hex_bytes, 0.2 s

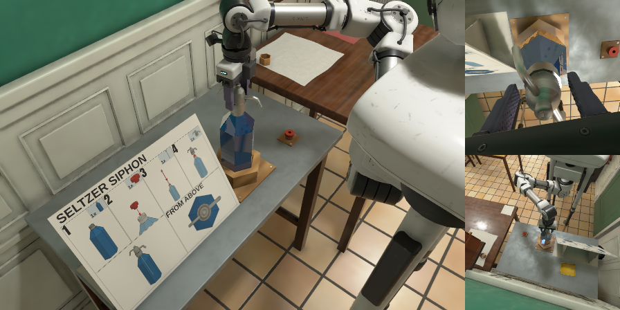R 7 582 773, 1 100 1, 53 -1 85, 63. Base. Camera 1632, -1 72 70, 100 1 0

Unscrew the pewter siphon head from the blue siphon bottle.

8028028928008008006CF800800800
